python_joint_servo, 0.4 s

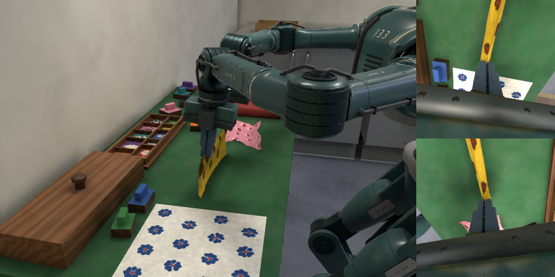R joints 86 4 -85 81 -101 93 -13, 475 51 107, 11 0 -99, 99 -2 11, 2. L joints 90 51 -89 104 85 -87 -40, 480 232 106, 10 -1 -99, -99 3 -10, 2. Torso joints 316. Base. Camera 279 1020 490, 22 -89 -40, -97 -24 0
right.servo_j([1.504, 0.078, -1.478, 1.408, -1.758, 1.622, -0.232])
right.gripper.move(0.002)
left.servo_j([1.564, 0.896, -1.557, 1.807, 1.492, -1.513, -0.690])
left.gripper.move(0.002)
torso.move(0.316)
base.move(0.000, 0.000, 0.000)

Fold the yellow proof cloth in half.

right.servo_j([1.474, 0.121, -1.536, 1.625, -1.875, 1.578, -0.052])
right.gripper.move(0.000)
left.servo_j([1.511, 1.008, -1.575, 2.023, 1.350, -1.416, -0.571])
left.gripper.move(0.000)
